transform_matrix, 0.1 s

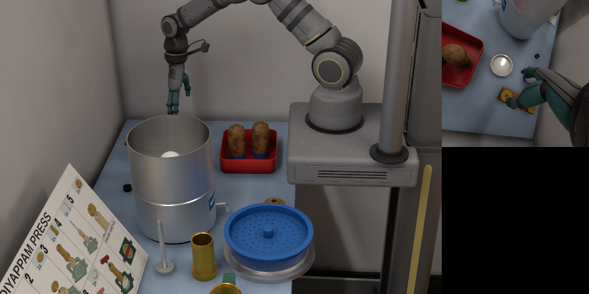R 476 -179 914, -20 -45 -87, 35 79 -50, 71, tips 13 29 104, 20 111 91, 3 115 97. Base. Camera 142 1476 1780, 12 -84 -53, -99 -11 -5
matrix: -0.915 0.350 -0.202 0.476 0.404 0.794 -0.454 -0.179 0.001 -0.497 -0.868 0.914; gripper: 0.071; thumb: 0.013 0.029 0.104; index: 0.020 0.111 0.091; middle: 0.003 0.115 0.097
base: 0.000 0.000 0.000

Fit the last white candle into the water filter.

matrix: -0.733 0.579 -0.356 0.531 0.680 0.622 -0.389 -0.138 -0.004 -0.527 -0.850 0.913; index: 0.021 0.112 0.091
